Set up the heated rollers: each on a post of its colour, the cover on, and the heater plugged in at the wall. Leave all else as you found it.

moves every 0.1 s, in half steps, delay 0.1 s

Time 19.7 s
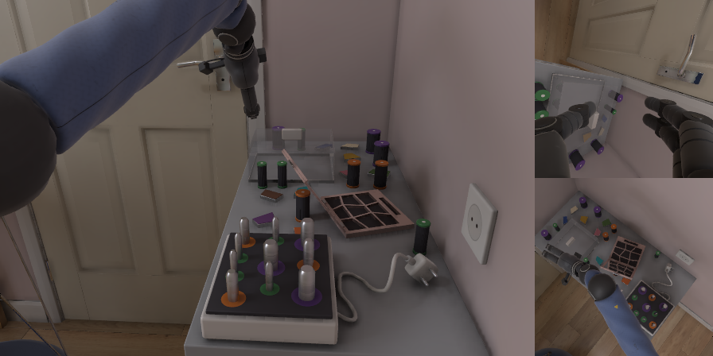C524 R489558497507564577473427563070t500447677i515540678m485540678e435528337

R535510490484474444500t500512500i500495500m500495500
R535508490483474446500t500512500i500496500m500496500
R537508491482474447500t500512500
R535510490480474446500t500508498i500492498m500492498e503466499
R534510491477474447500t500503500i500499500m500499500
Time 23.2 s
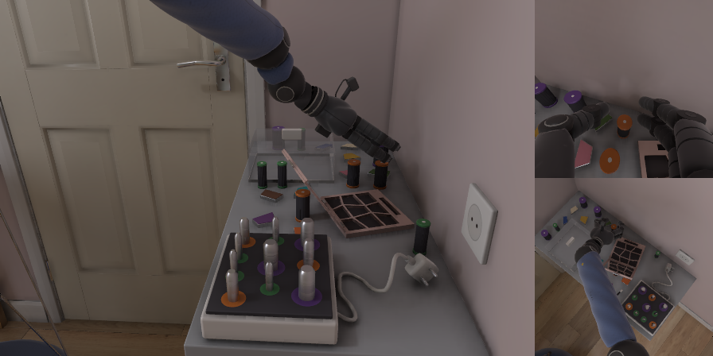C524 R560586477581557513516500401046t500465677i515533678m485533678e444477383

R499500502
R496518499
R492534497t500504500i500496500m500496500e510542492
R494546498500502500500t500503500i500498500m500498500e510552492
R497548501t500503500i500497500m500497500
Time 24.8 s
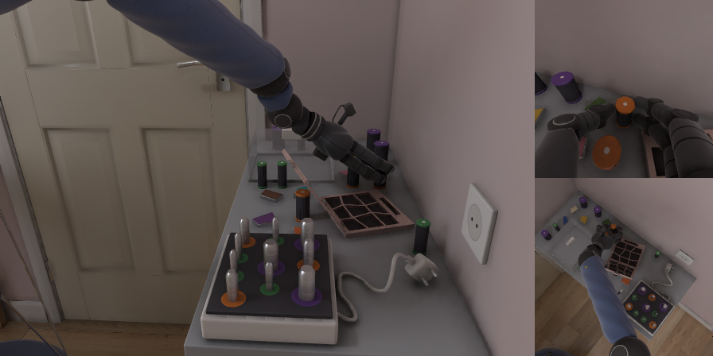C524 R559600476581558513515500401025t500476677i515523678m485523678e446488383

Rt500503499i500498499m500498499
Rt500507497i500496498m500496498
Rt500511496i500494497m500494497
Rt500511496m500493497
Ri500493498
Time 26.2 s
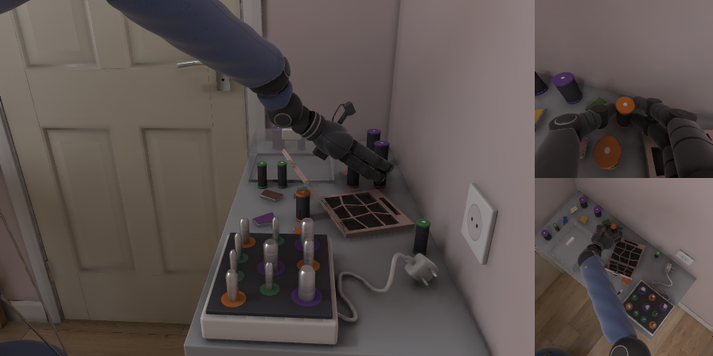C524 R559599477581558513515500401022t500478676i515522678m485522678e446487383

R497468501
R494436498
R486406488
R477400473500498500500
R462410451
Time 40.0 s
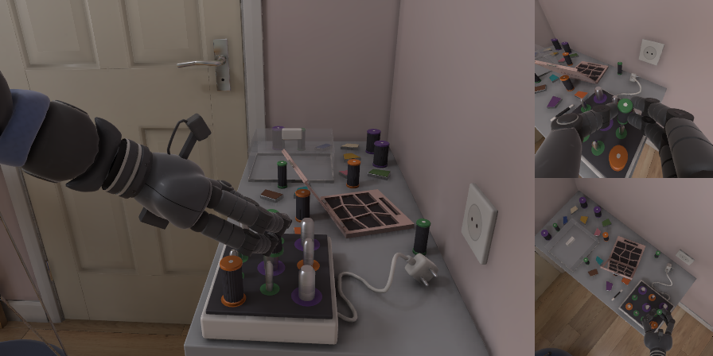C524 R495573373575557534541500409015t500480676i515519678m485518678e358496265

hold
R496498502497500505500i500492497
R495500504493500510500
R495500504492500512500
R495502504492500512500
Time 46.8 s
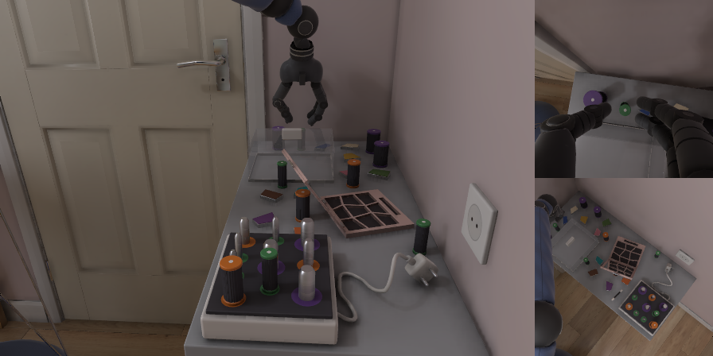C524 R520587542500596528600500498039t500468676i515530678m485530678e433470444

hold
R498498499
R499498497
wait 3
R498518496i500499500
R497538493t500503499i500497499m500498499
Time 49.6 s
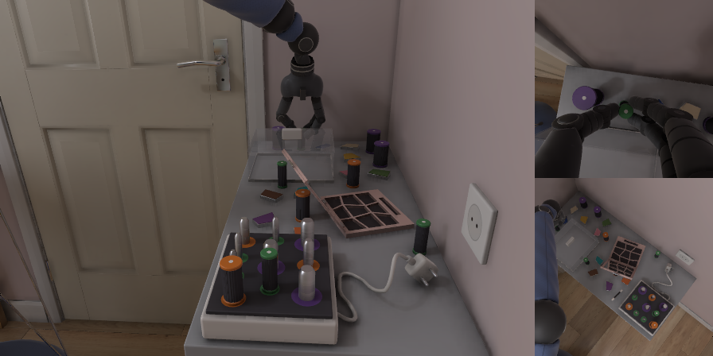C524 R521596540500596527600500498013t500482676i515517678m485517678e435475444

hold
hold
R498468499t500506498
R497438498i500495498
R493408488500508500500t500507498m500494498
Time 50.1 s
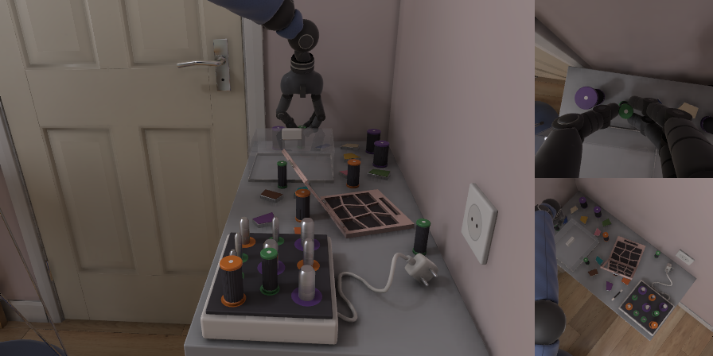C524 R521591540500596528600500498012t500482676i515517678m485517677e434471443

R491400477500518500500i500494498
R488402456500528500500
R483416439500534500500t500508497i500494498
R480436425502536501500m500493498
R477454418501538503500
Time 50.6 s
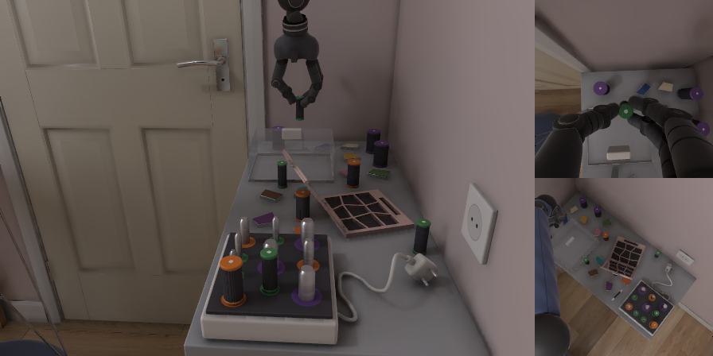C524 R518570530507596527597499476012t500482676i515516677m485517677e431454432

R477472415499538502500
R477482418499536502500
R478490421499536502500
R477490425499538502500
R477490425499538502500
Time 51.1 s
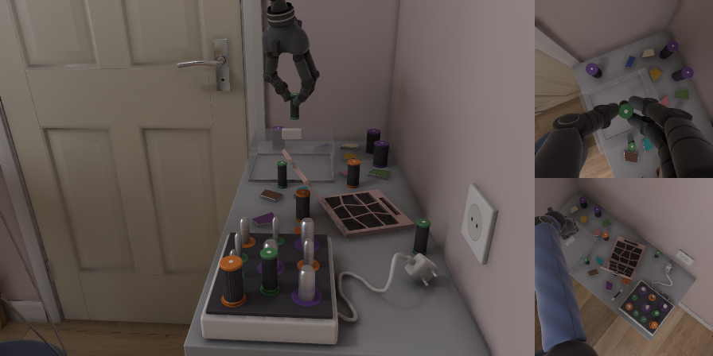C524 R512564506516596523581500442012t500482676i515516677m485517678e429441405

R478492428499536502500
R480492432499536502500
R480492432497538501500
R482490433497538501500
R481490435499536502500
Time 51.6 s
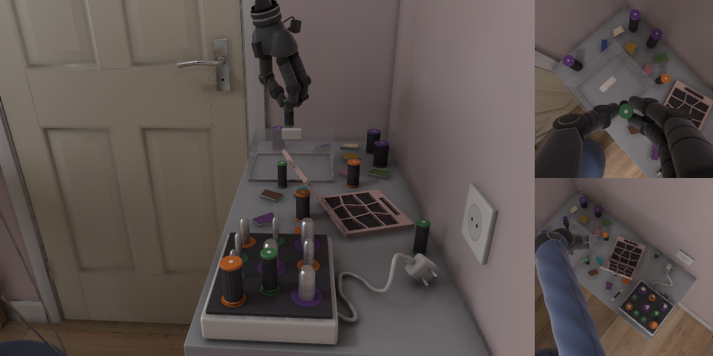C524 R508562487523596516557500418012t500482676i515516677m485516678e427437389

R481492435500536500500
R481492435500538500500
R480490436499538502500
R482490436497538501500
R481492437497536501500
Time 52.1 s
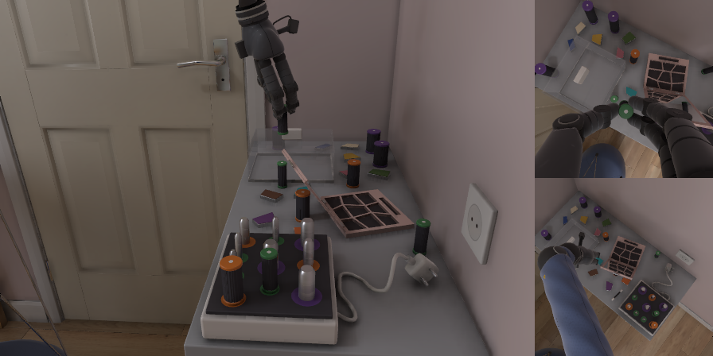C524 R503560468527596508525501403012t500482676i515516677m485516678e424434377

R481492437499536502500
R481492437499538502500e490494472
R482492436499538502500e489492473
R481490437497536501500
R481490435498538499500
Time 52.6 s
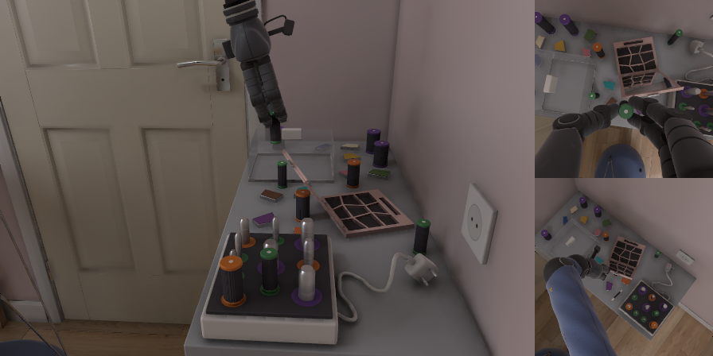C524 R499559451527596498492501400012t500482676i515516677m485516678e420432368

R481490435500538500500
R481492435499538502500
R482492433499538502500
R482492433497536501500e489498473
R482490433497536501500e487496472
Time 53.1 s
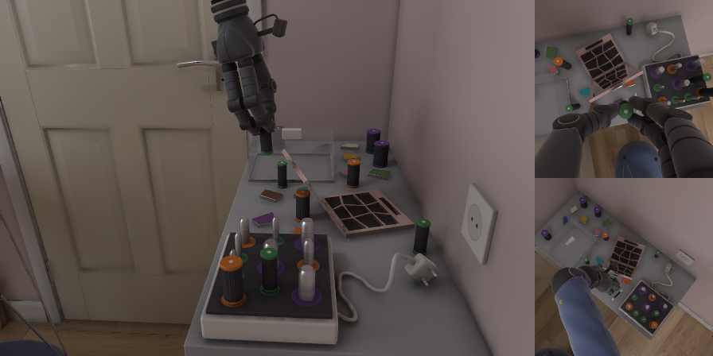C524 R495557432525596489458501409012t500482676i515516677m485516678e417431358

R482488433499538502500e488500471
R481490427500538500500e488502463
R480492425500538500500
R478490424497538501500
R479490422497536501500
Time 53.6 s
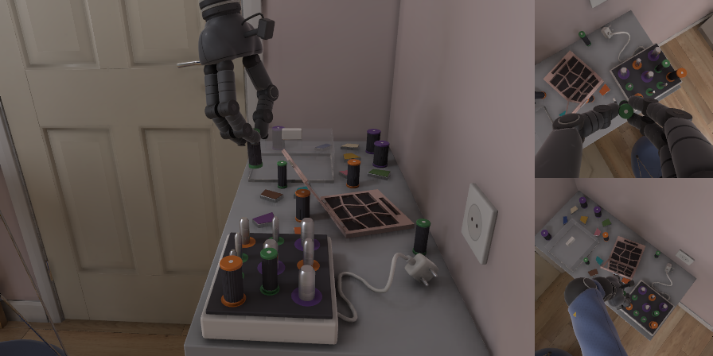C524 R490555412520596481430501429012t500482676i515516677m485516678e412431347

R479490419499536502500
R478492414499538502500e477506454
R477504411499538502500e480510454
R476520413497536501500e486520452
R480542432497532501500e502534461
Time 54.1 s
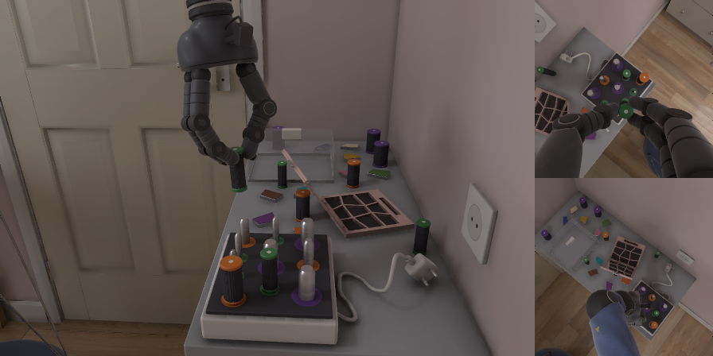C524 R484556388512596476410500456012t500482676i515516677m485516678e406433334

R487558454497526501500e516540475
R495558478500514500500e520536487
R497546493500506500500
R496524499
hold
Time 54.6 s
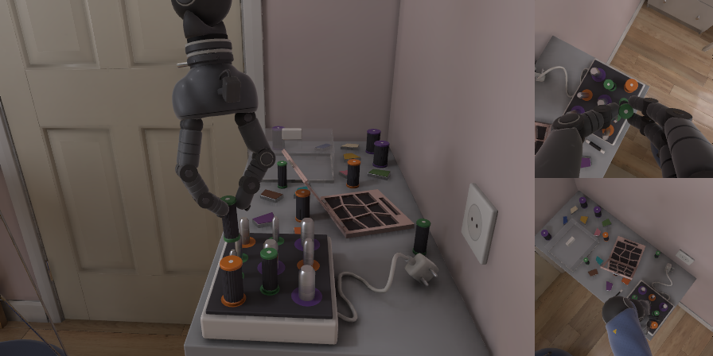C524 R483569381508596474405500468012t500482676i515516677m485516678e410440330

hold
hold
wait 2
R499496504
R498496506
hold
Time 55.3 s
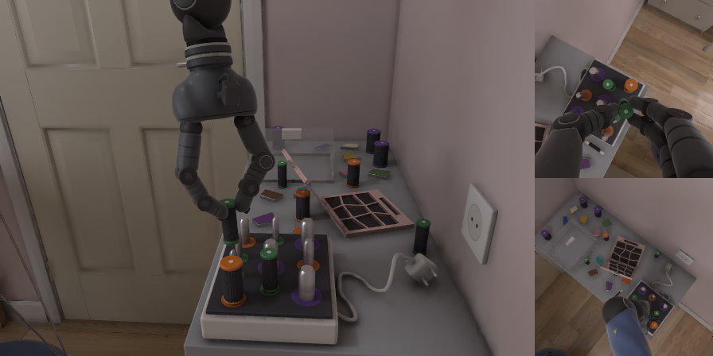C524 R483569382509596474405500468012t500482676i515516677m485516678e410440330

hold
hold
R500512500502500504500
R502526497506500506500
R502532497
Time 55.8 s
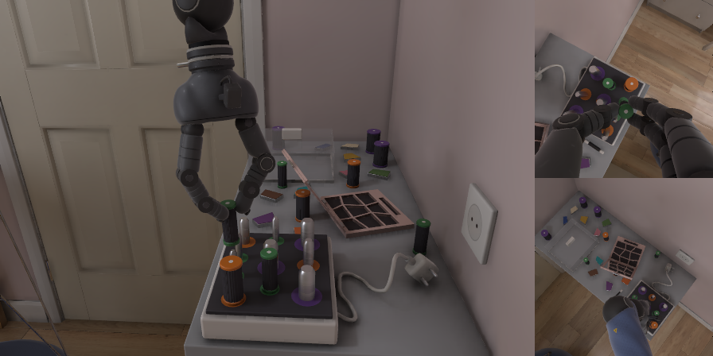C524 R483572382506597476405498468012t500482676i515516677m485516678e411442330

R498530499502500501500i500493498
R496534502
R498536503
R498534503
R499530502
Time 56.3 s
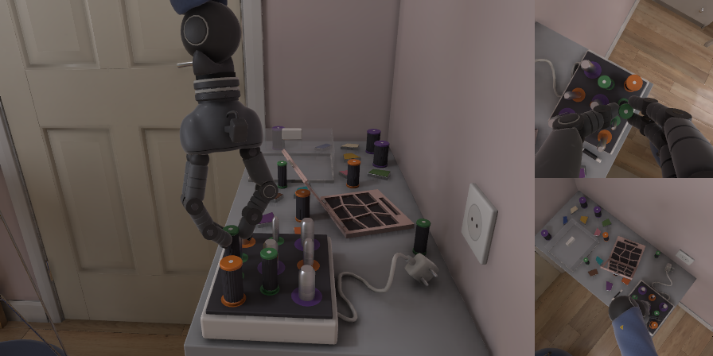C524 R483582381505597477405498468012t500482676i515516678m485516678e414448329

R499518502e508512503
R499508502t500506498i500495498m500495498
R498500503t500502499i500498499m500498499
Rt500499500i500501500m500501500
Rt500498500i500502500m500502500
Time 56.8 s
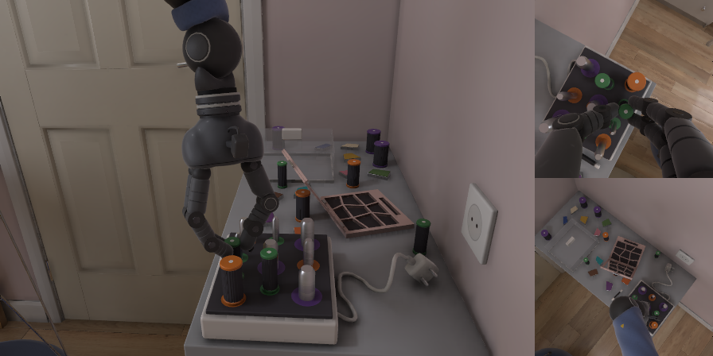C524 R483585381506597477405498468014t500481676i515517678m485517678e415449329

Rt500497500i500504500m500504500
Rt500496500i500505500m500505500
Rt500494500i500507500m500506500
hold
hold
hold
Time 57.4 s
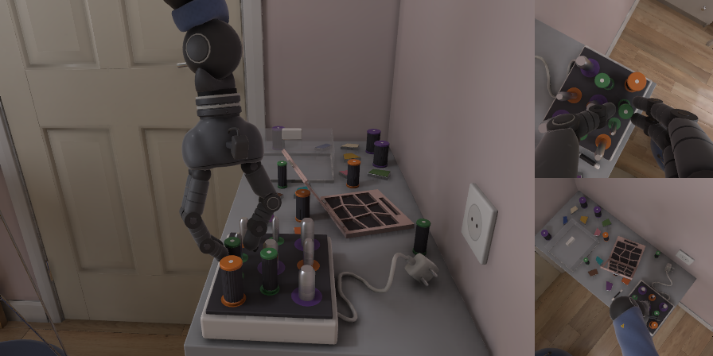C524 R483585381506597477405498468028t500474676i515525678m485524678e415449329

hold
hold
R498468503t500491500i500509500m500510500
R498438506500498500500t500488500i500512500m500513500
R507412519498494499500
R519408534494488498500e494452539
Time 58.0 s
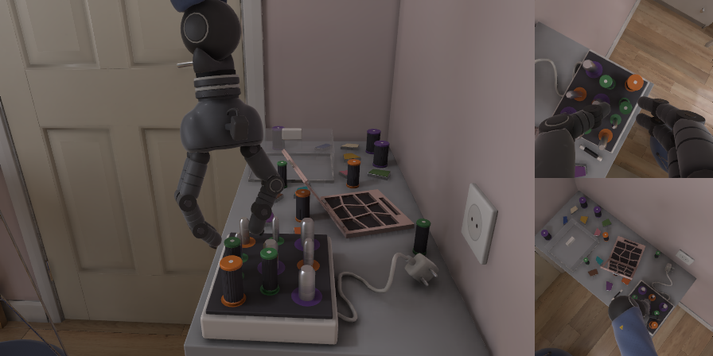C524 R484575383506597477406498466049t500463676i515535678m485535678e412444330

R535422559492484497500e512454570
R548448579491480496500
R555478591491476496500
R560496594491474496500
R561504593490472493500e542506600
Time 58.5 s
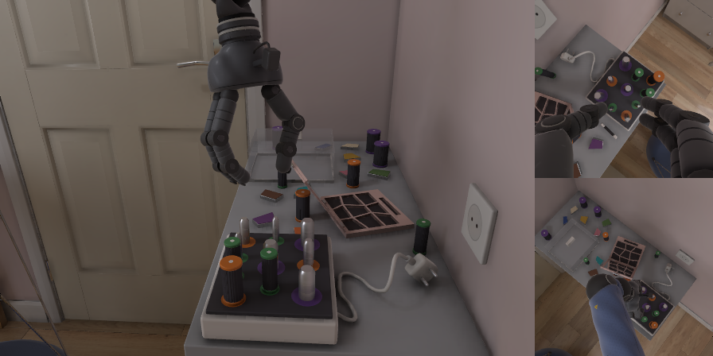C524 R497563402514595472414497449053t500462676i515537678m485537678e419437352

R558506593489472491500e536506598
R556506594490470489500e533510591
R557506595492470490500e531514587
R558506593492468490500e526514584
R558508593492468487500
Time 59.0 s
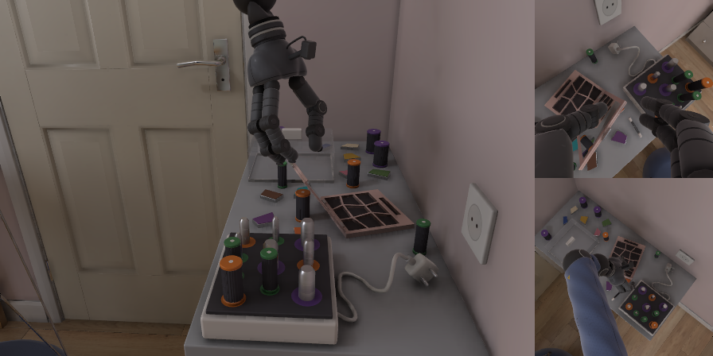C524 R514566427528591469431497428053t500462676i515537678m485537678e427438378

R558508593493466486500
R558506593493466486500
R558504593493466486500e527544546
R558506593495466485500e530554534
R558508591495466485500e533564522
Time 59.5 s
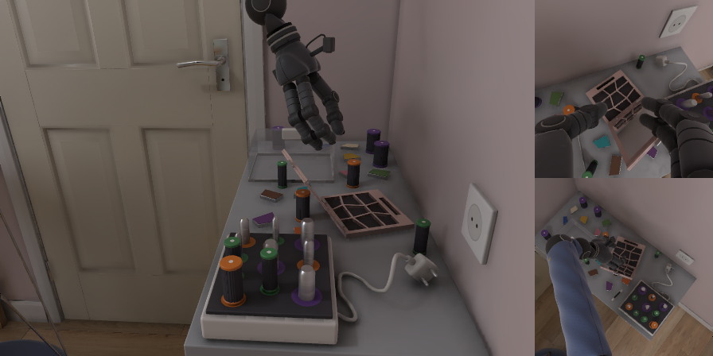C524 R530568452546585475455498411053t500462676i515537678m485537678e432446395

R560506592495466485500e530560524
R560506592498468484500e530564520
R560506592498468484500e525558524
R559508589498468484500e519546534
R561506590498470484500
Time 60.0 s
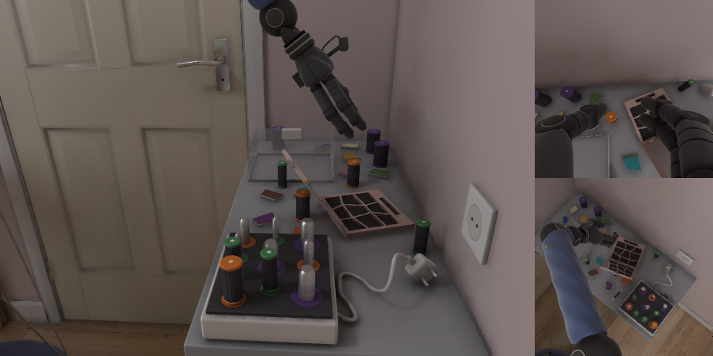C524 R546571477561578488483498402053t500462676i515537678m485537678e439459403

R560504592501470484500
R560506592503472485500
R560510587502474487500e520568532
R558518586502476489500e520578535
R550536569502478489500e516572530
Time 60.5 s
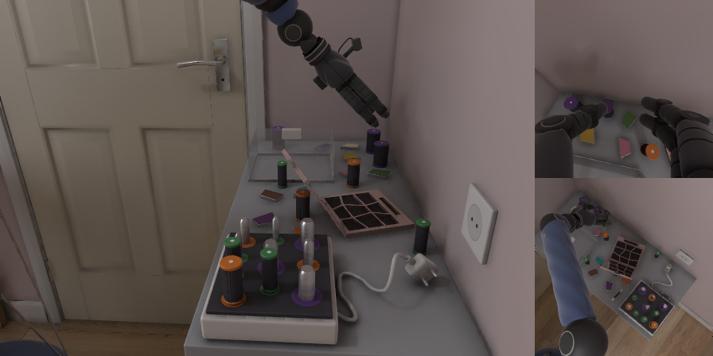C524 R562574501569572504506499400053t500462676i515537678m485537678e442472415

R537548553502482489500
R519554529503488492500
R508546513
R502528501
hold
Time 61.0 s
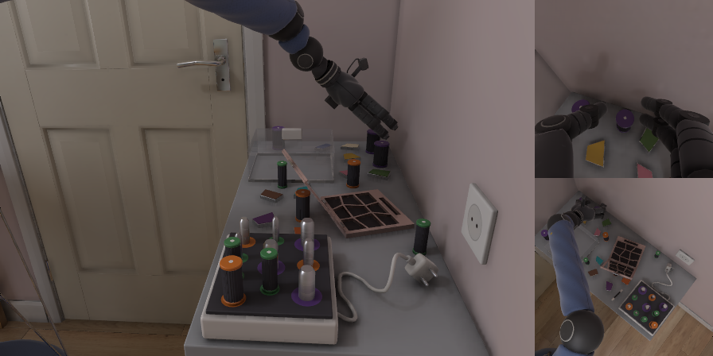C524 R568586509572569511515499401053t500462676i515537678m485537678e444483420

hold
hold
hold
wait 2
R498498499
hold
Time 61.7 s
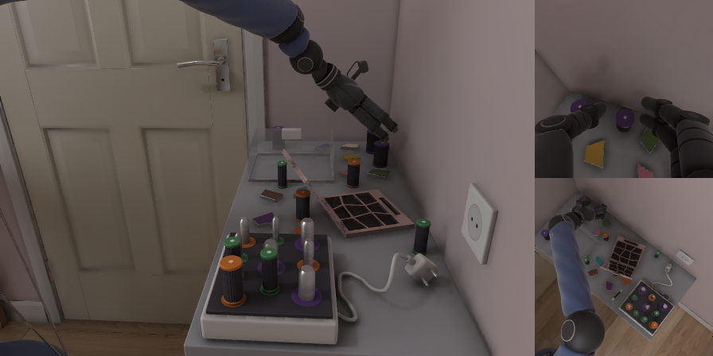C524 R568586509572568511515500401053t500462676i515537678m485537678e444483419

hold
hold
R497516501e505534492
R497536498t500503500i500496500m500496500e512556486
R499550497t500502500i500499500m500499500e510560492
R501548498t500505499i500496499m500496499e504546501
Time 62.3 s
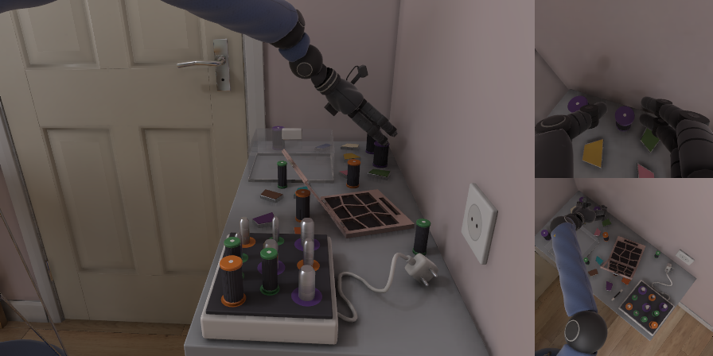C524 R568591508572569511515500401050t500463676i515535678m485536678e446490417

R499538502501498498500t500501500i500500501m500499500
R496528502t500503500i500497500m500497500
R497512501t500500501i500499501m500499501
Rt500503500i500498500m500498500
Rt500499500i500500501m500500501
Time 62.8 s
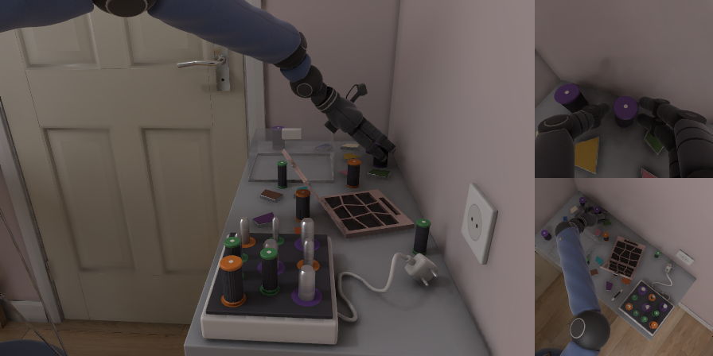C524 R568599508572568512516500401045t500466676i515533678m485533678e446494417

Rt500503500i500496500m500496500
Rt500504500i500495500m500495500
Ri500494500m500495500
Rt500504501i500494500m500495500
Rt500504501i500494500m500495500
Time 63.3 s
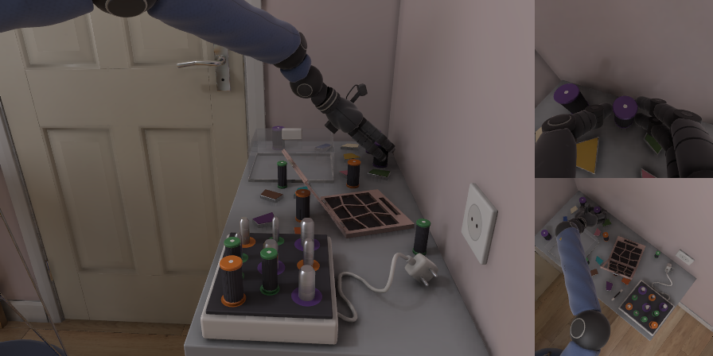C524 R568599508572568512516500401034t500471676i515527678m485528678e446494417

Rt500505500i500494500m500495500
Rt500502499i500498499m500499499
Rt500506498i500496498m500496499
Rt500510497i500493498m500494498
Rt500511497i500492498m500492498
Ri500491498
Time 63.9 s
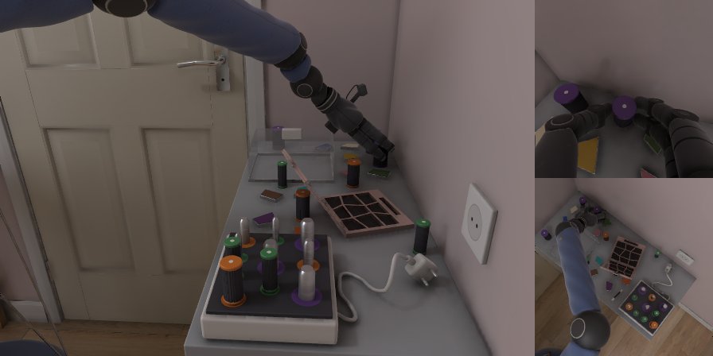C524 R568599508572568512516500401030t500473677i515525678m485526678e446494417

Rm500492498
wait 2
R497470498
R493442493
R484420473500502500500
R470422454500504500500
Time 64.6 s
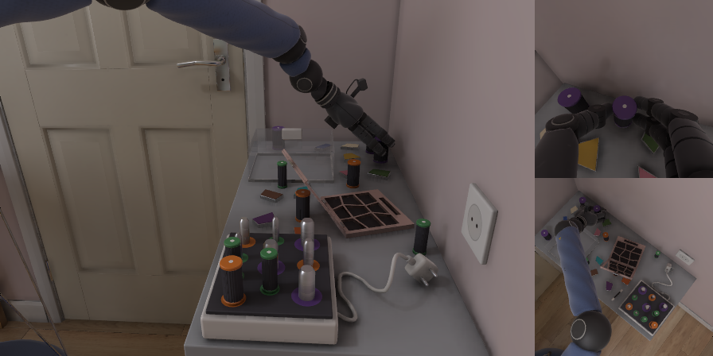C524 R567592507572568512516500401029t500473677i515525678m485525678e446487413

R461436432500506500500
R453456419499506502500
R449468409499506502500
R449470409499506502500
R448474411499506502500
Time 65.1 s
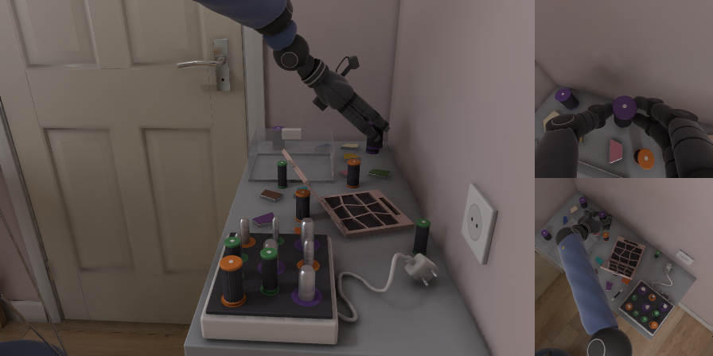C524 R556579486573568508511500401029t500473677i515525678m485525678e443473390

R448472411500506500500
R447472410500508500500e479466419
R448472408499508502500e476466424
R448472411499508502500e474470423
R449474409499508502500e472474422
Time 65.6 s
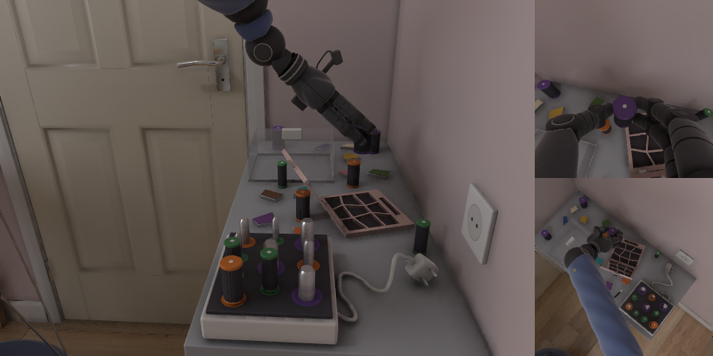C524 R543572462574568504505500400029t500473677i515525678m485525678e437463368

R448472408499508502500e469476423
R448474408499508502500e465476422
R449472409499508502500
R449472409499508502500
R448472411499508502500
